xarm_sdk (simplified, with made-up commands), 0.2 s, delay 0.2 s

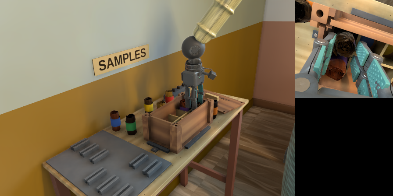R 591 -207 101, 1 -8 -100, -5 100 -8, 39. Camera 125 539 507, 65 -65 -40, -73 -68 -6
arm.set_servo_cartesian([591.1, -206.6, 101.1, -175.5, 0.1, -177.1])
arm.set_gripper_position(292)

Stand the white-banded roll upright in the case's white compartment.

arm.set_servo_cartesian([591.5, -205.9, 100.8, -175.5, 0.1, -177.1])
arm.set_gripper_position(406)
